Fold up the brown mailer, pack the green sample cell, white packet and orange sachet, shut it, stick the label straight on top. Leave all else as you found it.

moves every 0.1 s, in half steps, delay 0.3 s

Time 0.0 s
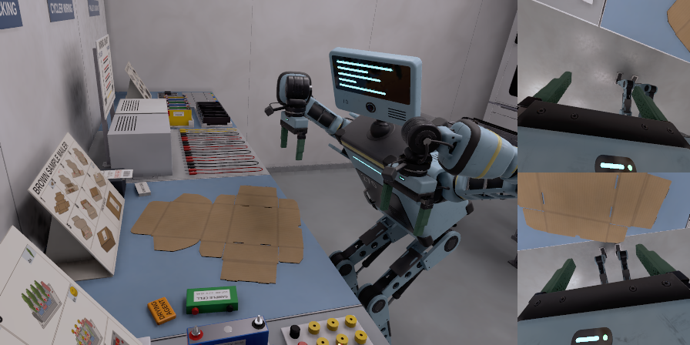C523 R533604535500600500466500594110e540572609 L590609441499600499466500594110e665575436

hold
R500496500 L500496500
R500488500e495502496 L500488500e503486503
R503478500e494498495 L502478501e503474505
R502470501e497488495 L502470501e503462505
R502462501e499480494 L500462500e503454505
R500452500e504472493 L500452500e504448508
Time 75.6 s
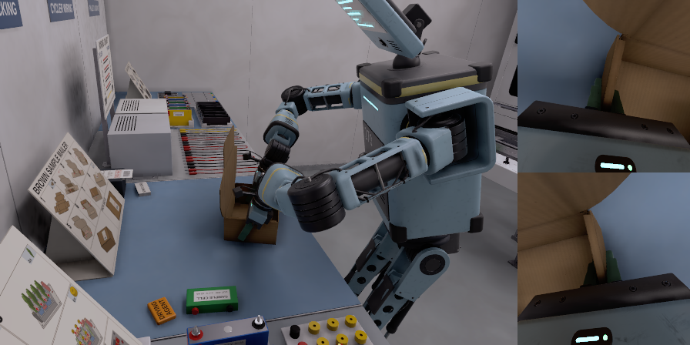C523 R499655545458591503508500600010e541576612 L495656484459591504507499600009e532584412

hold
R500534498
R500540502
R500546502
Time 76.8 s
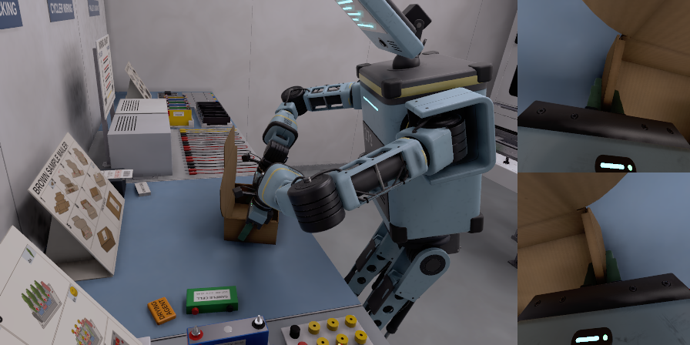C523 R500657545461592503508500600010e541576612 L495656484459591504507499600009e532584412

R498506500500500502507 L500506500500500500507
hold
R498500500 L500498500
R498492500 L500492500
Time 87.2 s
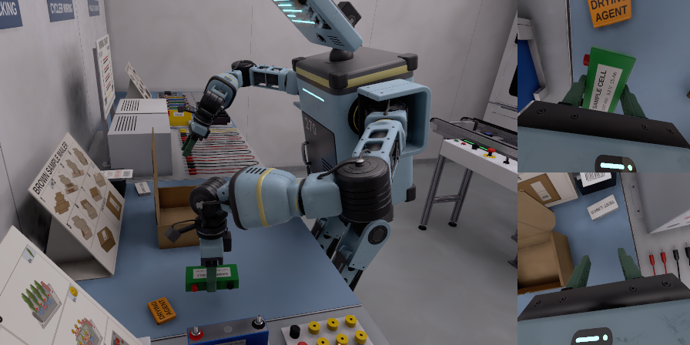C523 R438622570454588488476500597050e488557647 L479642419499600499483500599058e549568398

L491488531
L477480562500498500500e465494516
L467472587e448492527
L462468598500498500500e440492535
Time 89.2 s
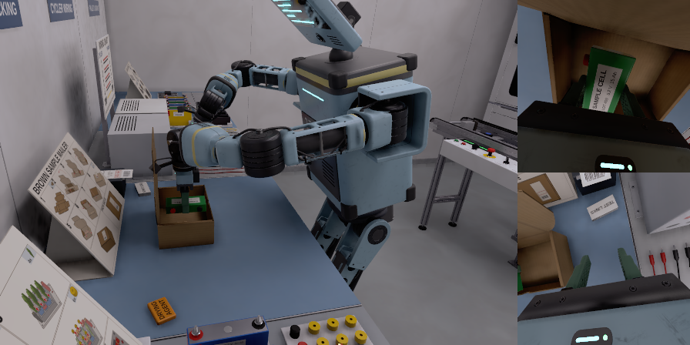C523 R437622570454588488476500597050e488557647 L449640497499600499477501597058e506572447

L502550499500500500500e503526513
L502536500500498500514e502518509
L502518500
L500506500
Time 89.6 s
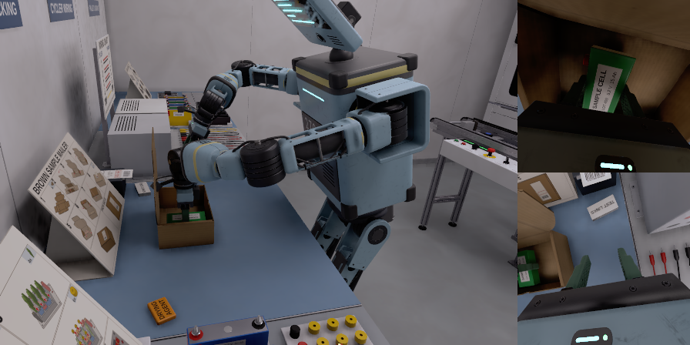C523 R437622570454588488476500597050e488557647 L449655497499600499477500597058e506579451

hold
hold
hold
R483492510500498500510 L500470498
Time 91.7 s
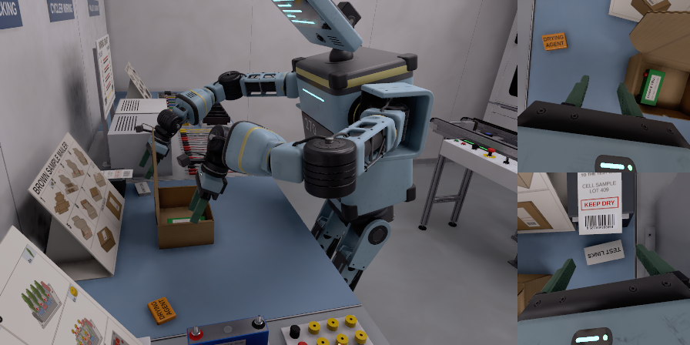C523 R400641565456587479457500590110e477567626 L464621452461591491477500597052e538561403

hold
L500500500
hold
hold
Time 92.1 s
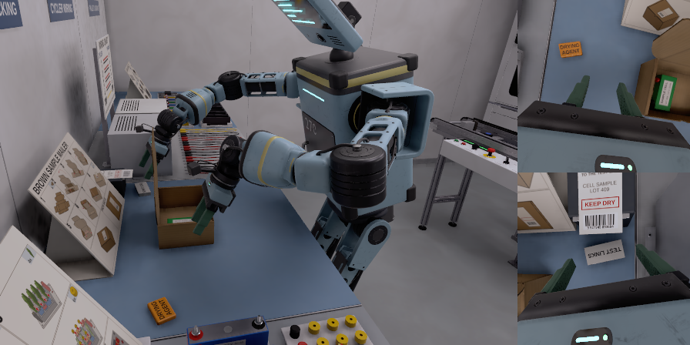C523 R400641565456587479457500590110e477567626 L467622444454588489477501597049e546562398

hold
R499526496500498500500
R498550491
R497562489500498500500
R492556492500498502500
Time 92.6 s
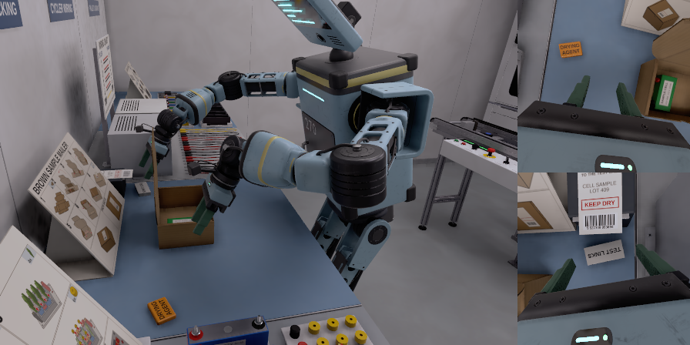C523 R400642565456587479457500590110e477567626 L467622444454588488477501597049e547562398

R491548494
R493536496
R497518497
hold
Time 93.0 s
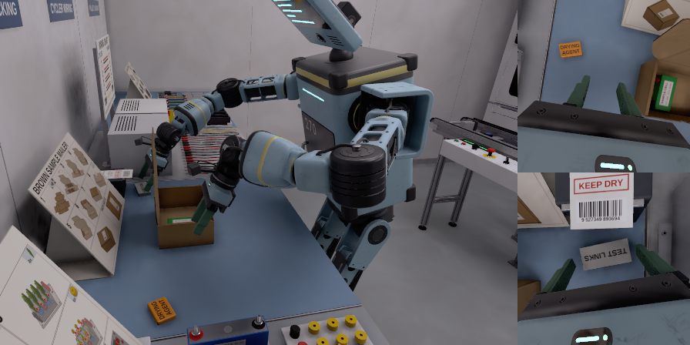C523 R399654563456587478456500590110e476573621 L467622444454588488477501597049e546562398

hold
R500500500500500500495
hold
R500500500500500500495
hold
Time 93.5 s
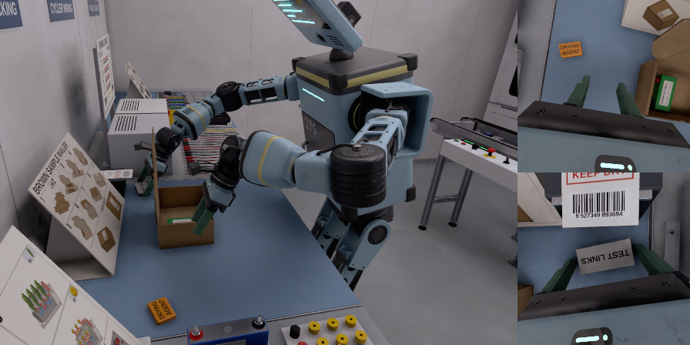C523 R398658563456587478456500590110e476576619 L467622444454588488477501597049e546562398

R500500500500500500495
hold
R500500500500500500495
hold
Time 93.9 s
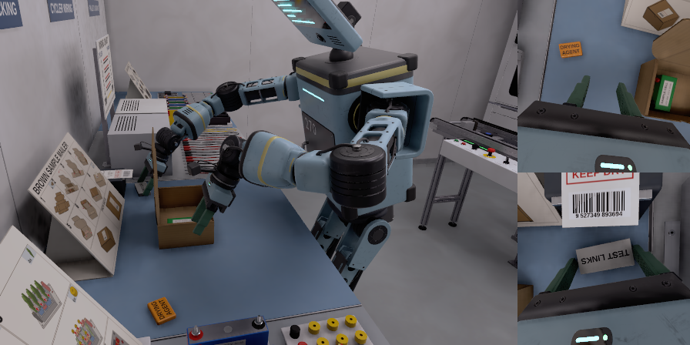C523 R398658563456587478456500590100e476576619 L467622444454588488477501597049e546562398

R500494500
R500466500
R500436500
R500424500
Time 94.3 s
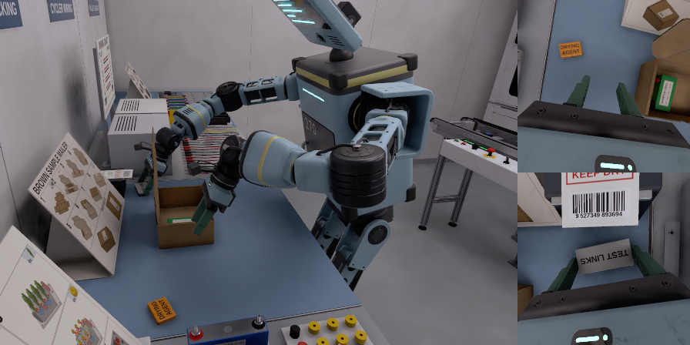C523 R398658563456587478456500590094e476576619 L467622444454588488477501597049e546562398

R502434500
R502460500
R500484500
hold
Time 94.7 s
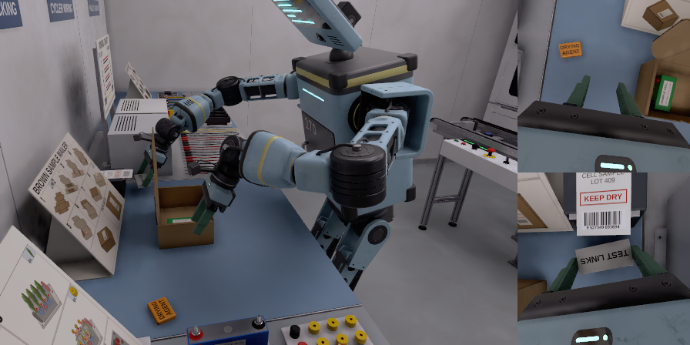C523 R398647563455587478456500590094e476571622 L467622444454588488477501597049e547561398

hold
hold
hold
R531490508500502500500
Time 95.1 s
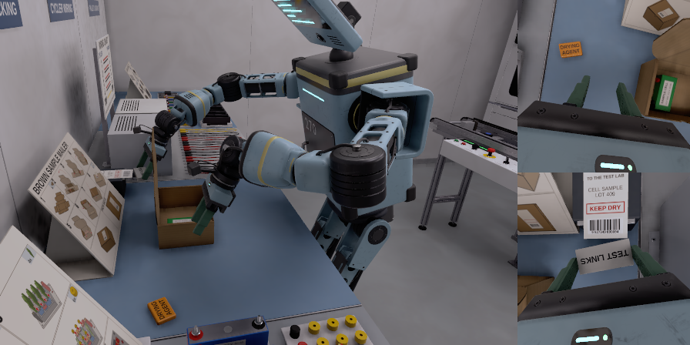C523 R398642563456587478456500590094e476568624 L467622444454588488477501597049e546562398

R562480515500504500500
R586472521500506500500
R601472518500506498500
R604470503500506498500e527476552
R605472482500508498500
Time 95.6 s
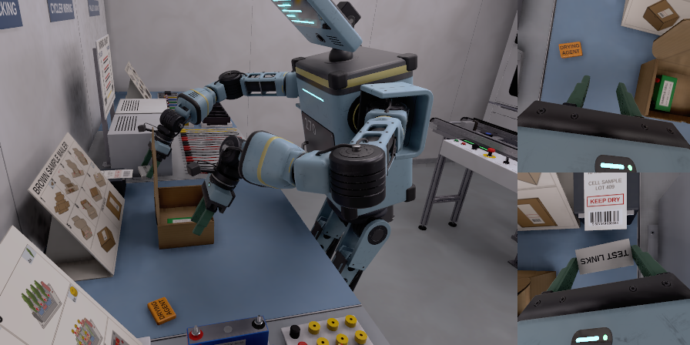C523 R404639564455587479457500590094e478566630 L467622444454588488477501597049e546562398

R596476461500508500500
R583480444500508500500
R561492420500508498500
R539500400500506500500
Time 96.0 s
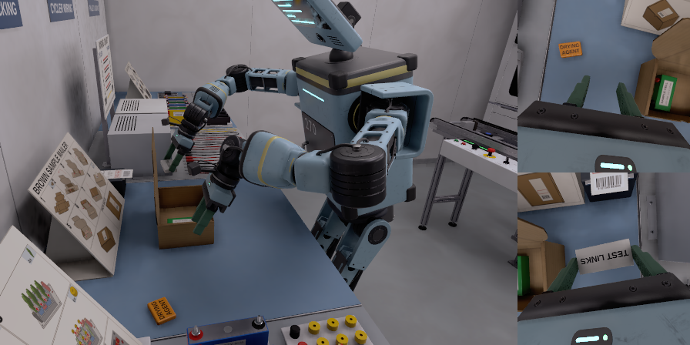C523 R426633565454587481462500592094e484561641 L467622444454588488477501597049e546562398

R526504391500506500500
R524504391500506500500e462508394
R522504390500506500500
R522504392500506500500 L500500500
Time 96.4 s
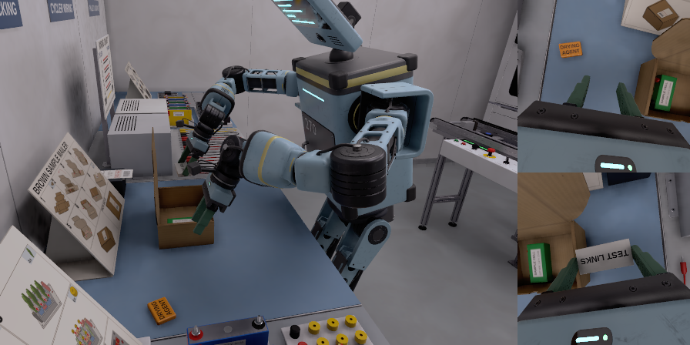C523 R440630549453587484467500594094e479563631 L467622444454588488477501597049e546562398

R522506392500506500500
R520504392500506502500
R519508396498504501500
R518514408498504500500
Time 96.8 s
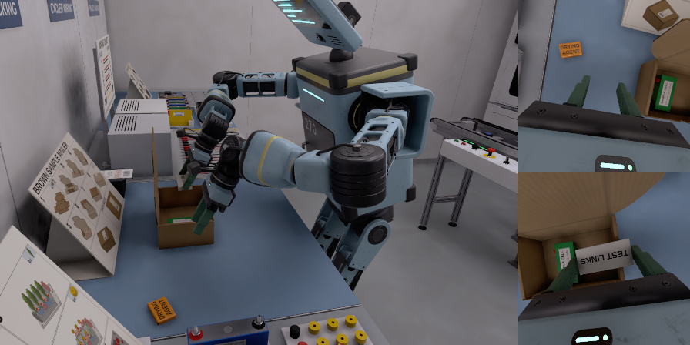C523 R445632525453587486472500596094e472565608 L467622444454588488477501597049e546562398

R513534437
R506554468
R500564492500500502500
R500560500
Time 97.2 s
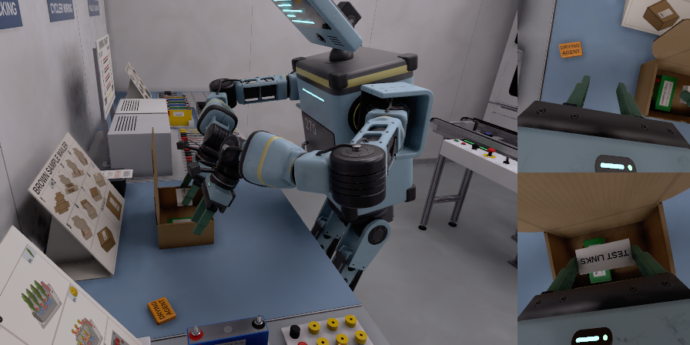C523 R449634503452587488476500597094e472569585 L467622444454588488477501597049e546562398

R500550500
R500536500500500500513
R500518500
R500504502
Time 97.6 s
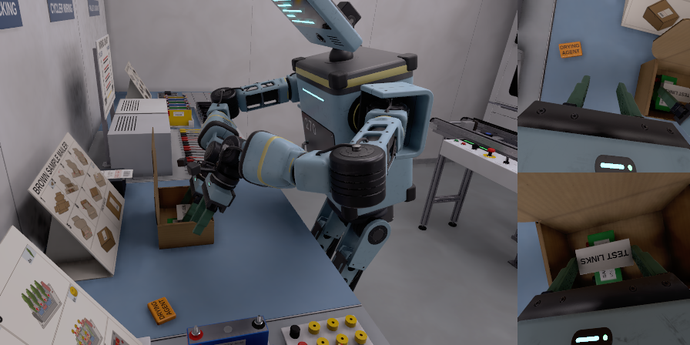C523 R450646499452587488476500597094e474576579 L467622444454588488477501597049e546562398

hold
hold
hold
R500472500 L497492479502494490508
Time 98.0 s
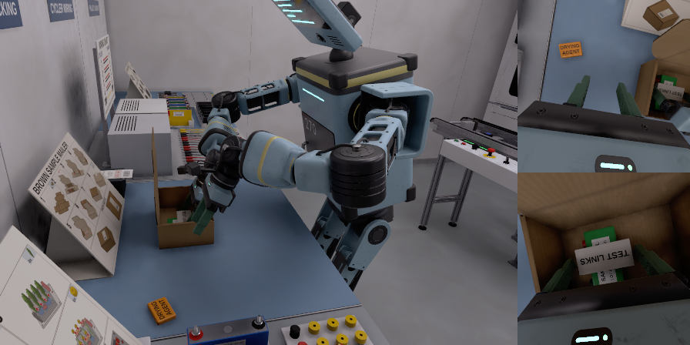C523 R450651499452587488476500597107e475578579 L467622444454588488477501597049e546562398

R500442500 L492490455506486483519
R499422504 L480512440510482478500
R501424513500500498495 L467546434513480472511
R492432541 L459562432513478470500
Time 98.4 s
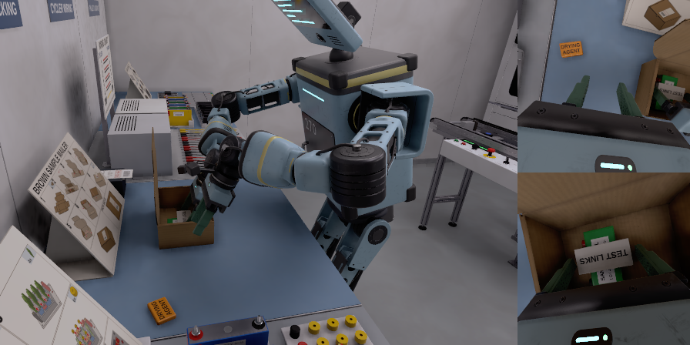C523 R450649499452587488476500597107e475577579 L467622442456589488475501597057e546561398

R487444571500500500495 L459560432513478472511e451516531
R486456583500500500495 L464556438512480474500e448518535
R487464581 L467550443512482476507
R486472583500500498495 L471550448510482478500
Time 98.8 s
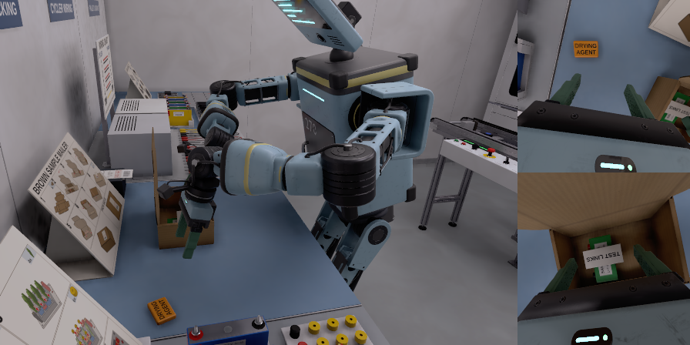C523 R449633503452587488476500597102e472568585 L460628428476597491461499592079e541563401

R482468590 L472540454507484481500
R482476599500502498495 L482528471505490487500
R483482603 L493512488
R484490601502500499495
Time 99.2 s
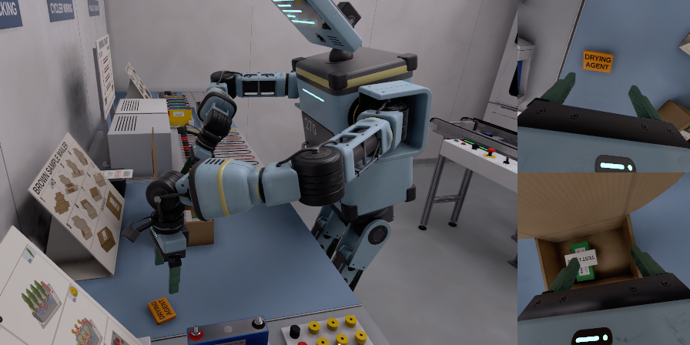C523 R446624521452587488476501597092e471562604 L453639415494600498448499585097e529568410

R484498601
R482504601500500498495
R482508601
R485510589500500500495 L500498500
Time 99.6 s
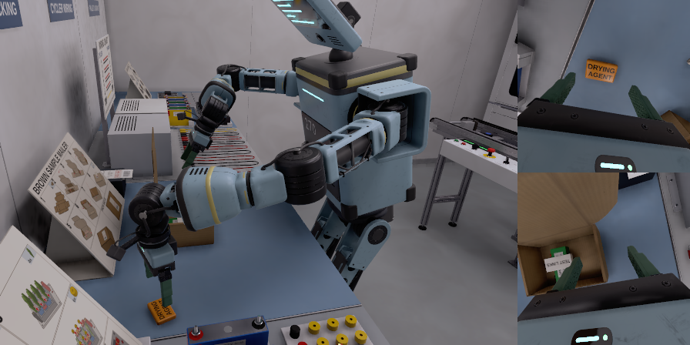C523 R442620543453587488476500597082e476559625 L450643411500600500444500583097e524571416

R489508571
R493504546500500500495
hold
R500500502502502500495
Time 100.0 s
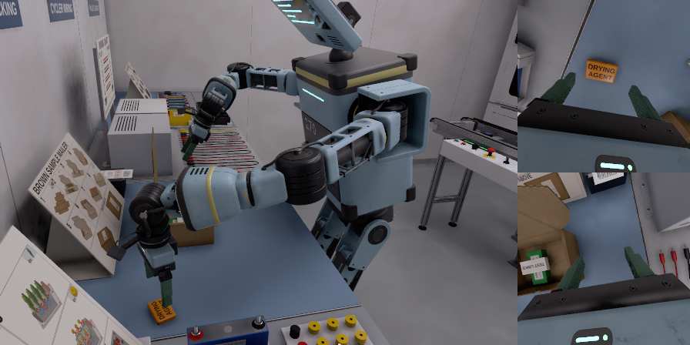C523 R439622564453588488476501597072e485559643 L450643411500600500444500583097e524571416

hold
R500500500500500500495
hold
R500500502500500498495
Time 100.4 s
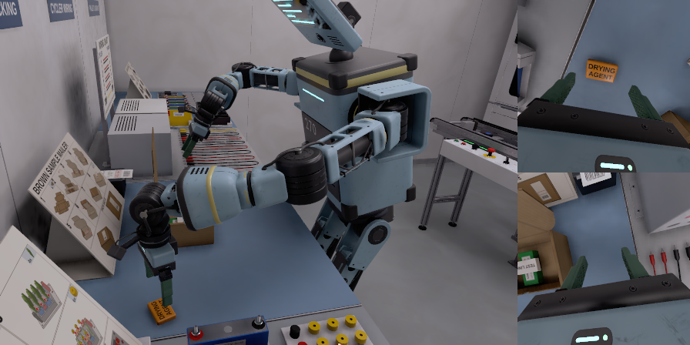C523 R438622570453588488477500597062e489559647 L450643410500600500444500583097e524571416

hold
R498500500500500500500 L500510500500498500497
L502534499
L504554499500498500500
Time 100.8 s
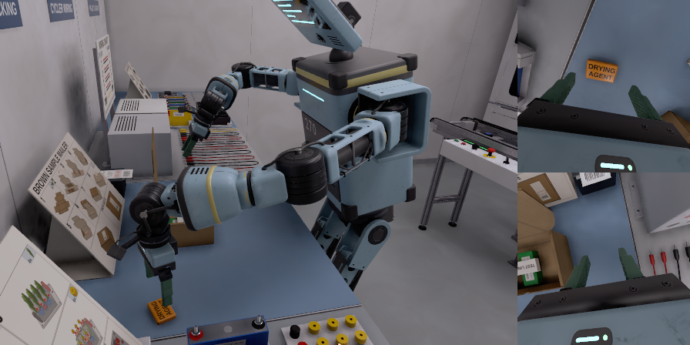C523 R438622570454588489477500597052e489559647 L450643410500600500444500583097e524571416

L504560501
R500500500500500500497 L502556500
L500546500
L500532500
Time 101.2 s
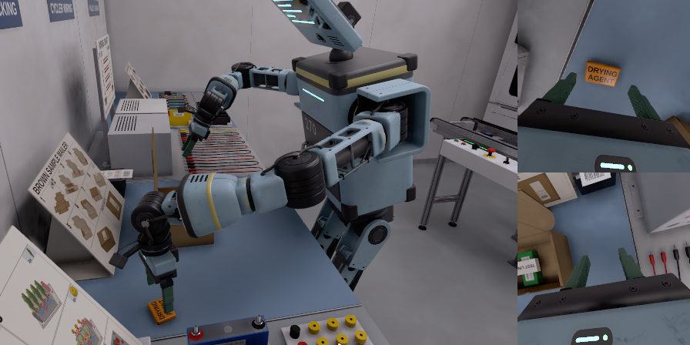C523 R438622570454588489476500597052e488559647 L451649410500600500443500582094e524574417

L500514500
L502508500500500500495
hold
L502506500499500498495
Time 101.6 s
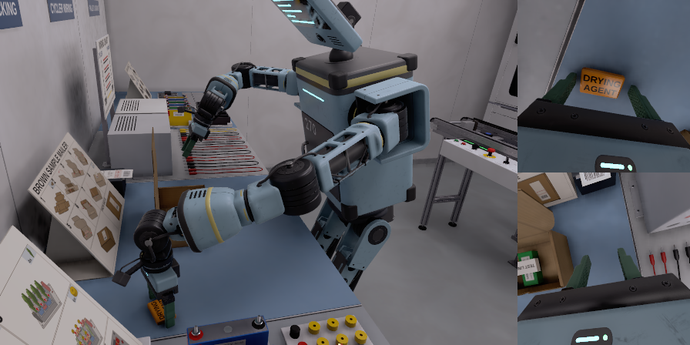C523 R438622570454588489476500597049e488559647 L450658410499600500443500582094e522579421

hold
L502506499499500498495
hold
L503506497499498498495
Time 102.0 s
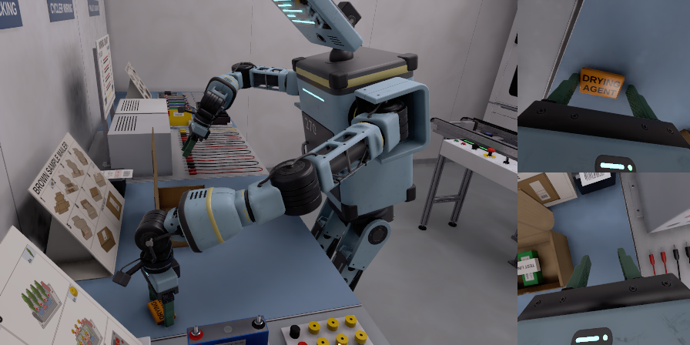C523 R438622570454588489476500597049e488559647 L450658410499600500443499582085e523580421

hold
L503506497499500498495
hold
L503508497499500498495
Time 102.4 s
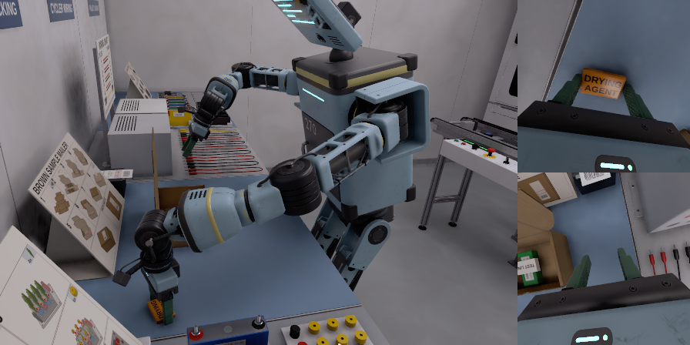C523 R438622570454588489476500597049e488559647 L450658410499600500443499582076e522580421

hold
L503508497498500500495
hold
L503504497499500498495
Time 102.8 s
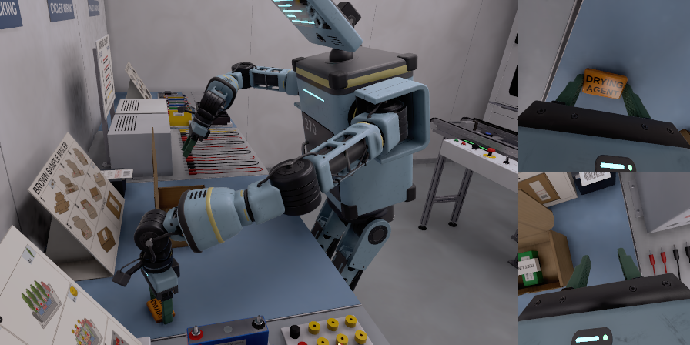C523 R438622570454588489476500597049e488559647 L450658410499600500443499582069e522580421

L503480497
L501446496499498498495e509464480
L497422497e512450476
L500424500500500500505
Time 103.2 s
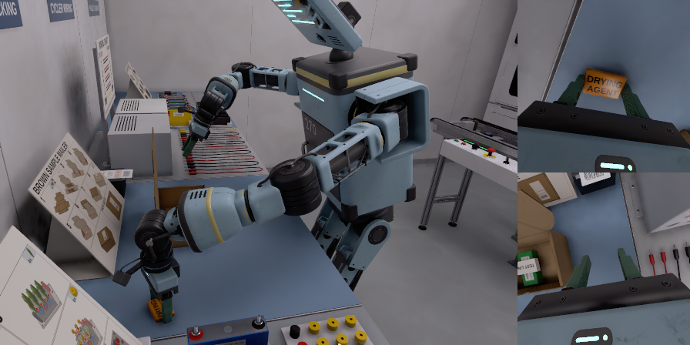C523 R438622570454588489476500597049e488559647 L450658410499600500443500582066e522580421

L502454500
L500482500
hold
hold
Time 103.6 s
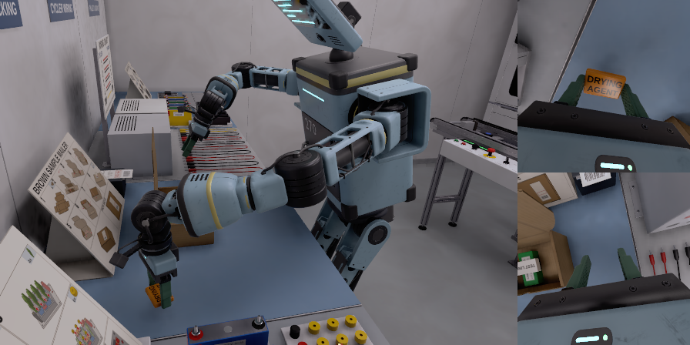C523 R438622570454588489477500597049e488559647 L451645410500600499443500582064e524572416

L515488524500504500500
L533476551500508502500
L545468570500510502500
L548468582500512500500
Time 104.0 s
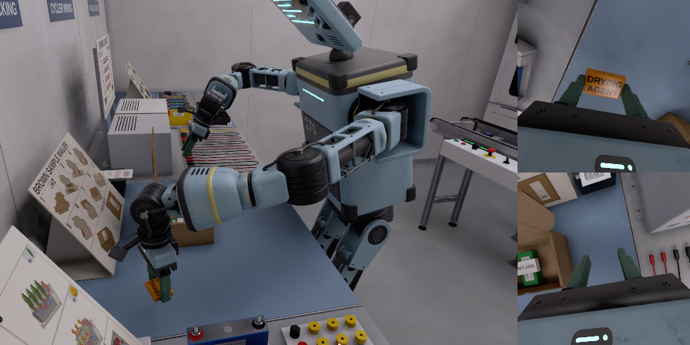C523 R438622570454588489476500597049e488559647 L451643410500600499443500582064e525571415

L542468590500512500500e516478483
L536474599500512498500e501480496
Re499492498 L526478603500514498500e487488509
L518482605500514500500e475494519
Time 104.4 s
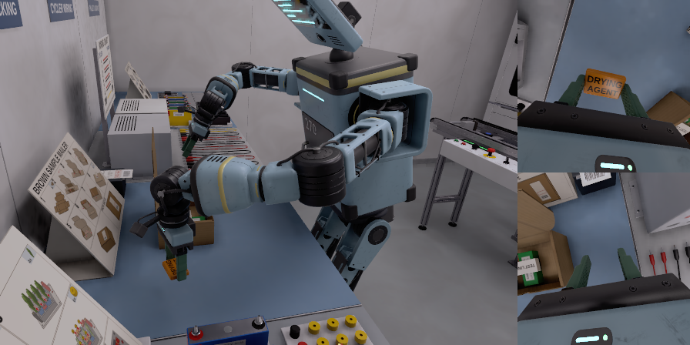C523 R438622570454588489476500597049e488559647 L459637424499600499449500586064e532567408

L499486607500512500500e460496536
L484500607500512498500e447504551
L472502608502512499500e442506562
L470508606502512500500e442510568
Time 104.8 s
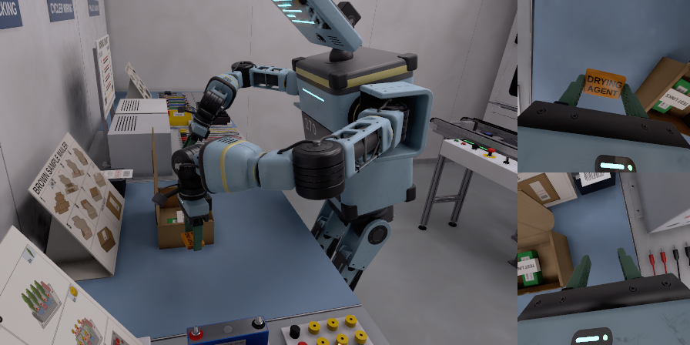C523 R437622570454588489477500597049e488558647 L465632446499600499457500590064e530563409

L468504606501512502500e445508573
L466506605500512500500e448510580
L466508605500512500500e450510587
L468510599502512500500e458510587
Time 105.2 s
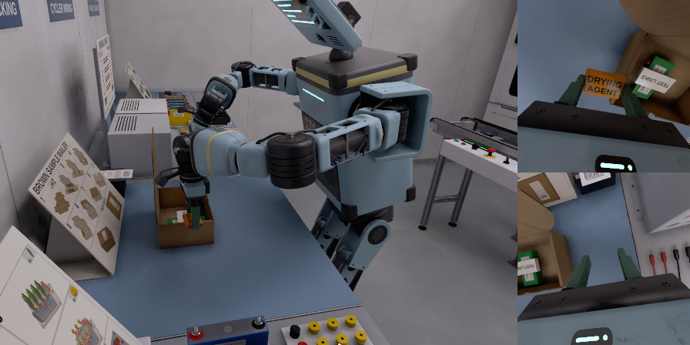C523 R437622570454588489477500597049e488558647 L460633469500600500465500594064e518565422

L475522576502508500500
L483540552500506500500
L492554525
L498556508
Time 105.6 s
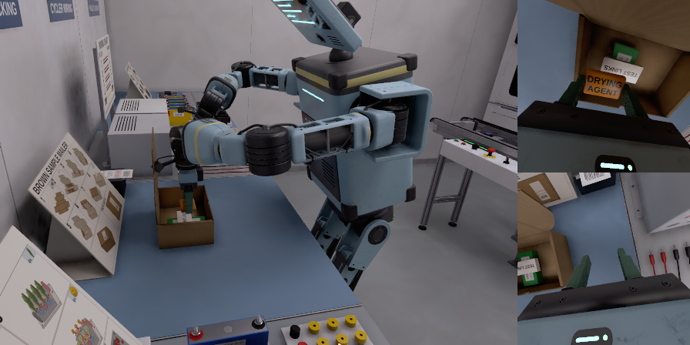C523 R437622570454588489477500597049e488558647 L453634491500600500474500597064e507567441

L500548500
L500536498500500500515
L500520498
hold
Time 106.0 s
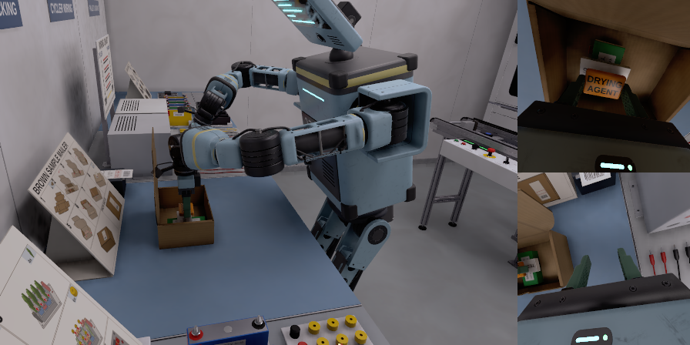C523 R438622570454588489476500597049e488558647 L450644498500600499477501597064e505573449

hold
L500504500500500500500
hold
hold
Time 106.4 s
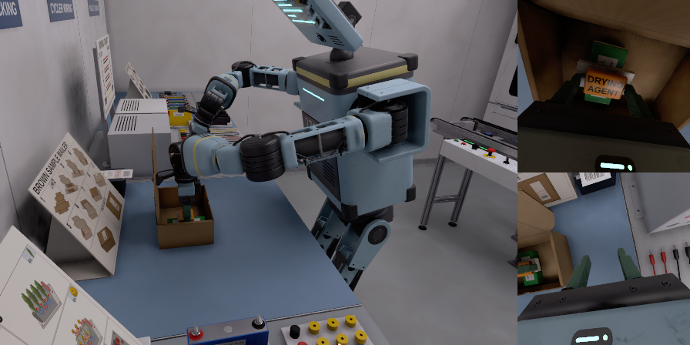C523 R438622570454588489476500597049e488558647 L450649498500600499477500597079e506576450

R493480486500492502506 L500476500
R486458474499482506515 L500444498
R480438462496474507500 L498420493499502504500e497450479
R480432456497470505508 L497416487500506508500
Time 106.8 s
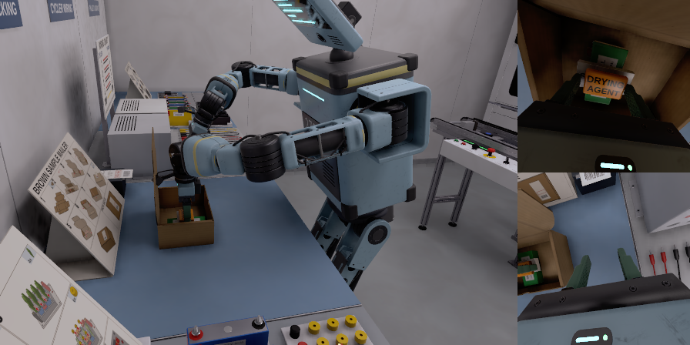C523 R438622570454588489476500597049e488558647 L450649498499600500477500597079e506576450

R479434452499470506500 L494416474498512516500
R474444446498470508509 L489418458499518522503
R471468442496470507500 L489422452498522526500
R468490437496470507504 L489422452497522528500e530454437
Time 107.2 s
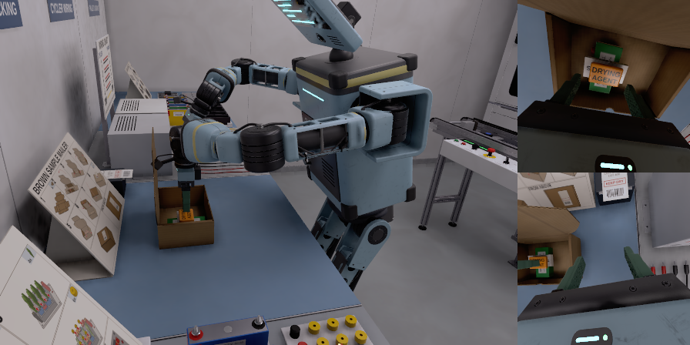C523 R434611562453586479460501592072e487554645 L450634497497600500479500598079e506567445

R472504444497476505500 L489424452497522528500e533456440
R478508456497482503500 L487428450498522526500e539466442
R488504474498490501500 L489442444500522527500e546480439
L488462438502522527503e553492435
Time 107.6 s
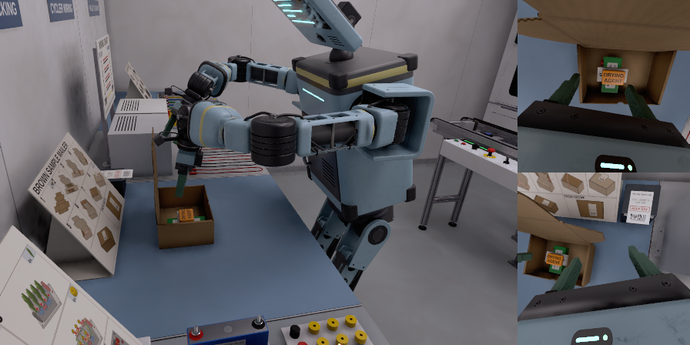C523 R428603550455583467440499580085e483552639 L448617488478597500494499600082e511557432

R500502500 L488482429502522527500
L489496425502520527500
L492504432503518521500
L492506447504514517500
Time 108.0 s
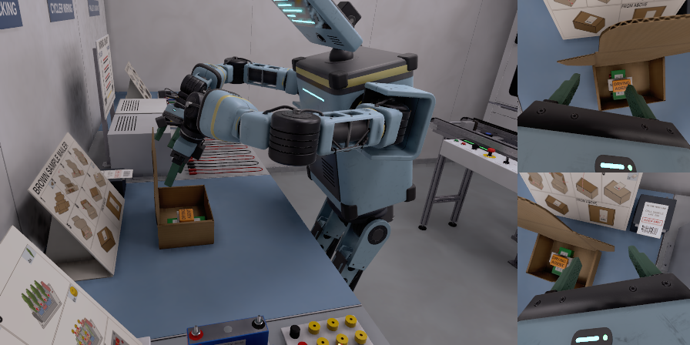C523 R425604544457582462434500575085e480553635 L446604476459591505511500599084e521552418

L494504472
hold
L500500502500500500500
hold
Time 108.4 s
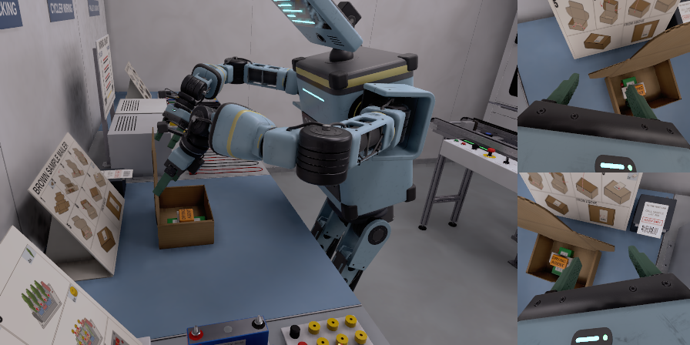C523 R425604544456582462434500575085e480553635 L444604462445582513524501597085e533556407

R499504498 L500504502
R493520488 L490520508
R484540480500500500497 L479540518500500500497
R477550474 L471550520
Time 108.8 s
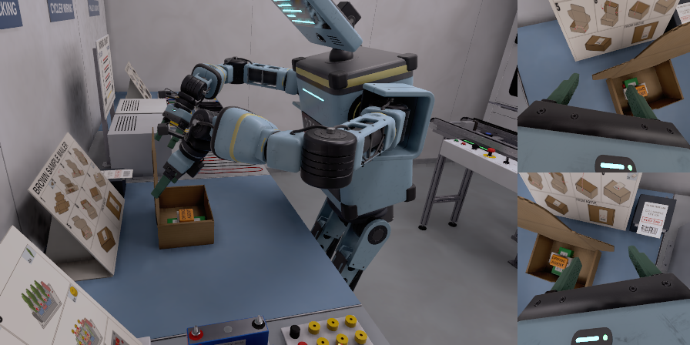C523 R425604544456582462434500575085e480553635 L444604461444582514525501597085e534557406

R477548474500500502495 L469548517500500500495
R487534478 L480536516e479512518
R500520484500500500495e494504484 L493520513500500500495
R513506499500502500500 L511506505500498502500
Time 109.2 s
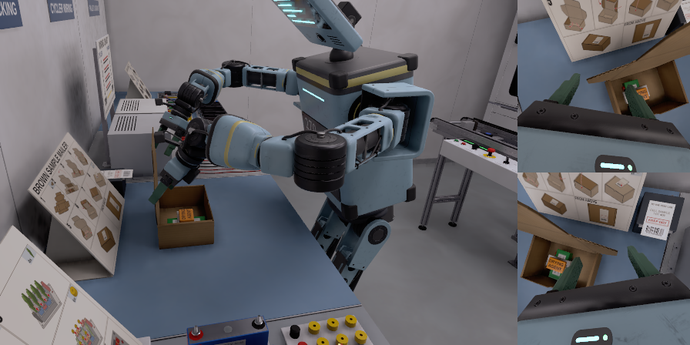C523 R422611540457582462434500575082e478556630 L440611464444582514525501597082e530561409

R521500513500504500495 L527502500501494502495
R532504514500512500500 L534502502500488500500
R536500503500520500495 L534498514500480500495
R539500491498526500500 L529498524500474500500
